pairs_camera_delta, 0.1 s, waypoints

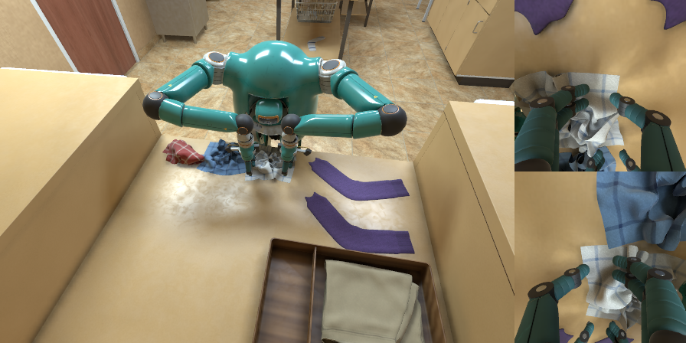R -28 -12 1099, 8 64 76, 1 -77 64, 32, tips 0 -24 144, 12 26 146, -12 25 146. L 119 -9 1088, 1 64 77, -28 74 -61, 29, tips 0 22 144, 12 -23 146, -12 -24 146. Base. Camera 878, -5 -64 -77

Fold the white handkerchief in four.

R: position x=+1 y=+13 z=+15 rotation rx=+0.0 ry=-0.1 rz=-0.4 grip=-8 thumb thumb_x=+0 thumb_y=+6 thumb_z=-1 index index_x=+0 index_y=-6 index_z=-1 middle middle_x=+0 middle_y=-6 middle_z=-1 | L: position x=+1 y=+13 z=+15 rotation rx=+0.1 ry=-0.5 rz=+0.1 grip=+1 thumb thumb_x=+0 thumb_y=+4 thumb_z=+2 index index_x=+0 index_y=-2 index_z=+1 middle middle_x=+0 middle_y=-1 middle_z=+1 | base forward=+0 left=+0 turn_left=+0.0
